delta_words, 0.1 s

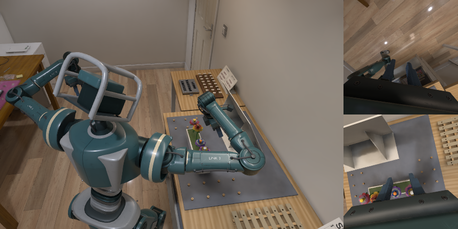R 239 744 769, 40 91 6, 15 0 -99, 44. L -499 723 1039, 0 100 0, 64 0 77, 30. Base. Camera 1000, 1 64 77, 100 -2 0

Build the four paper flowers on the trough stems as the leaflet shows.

R right 9 near 12 tipaway 0 L right 0 B500500500
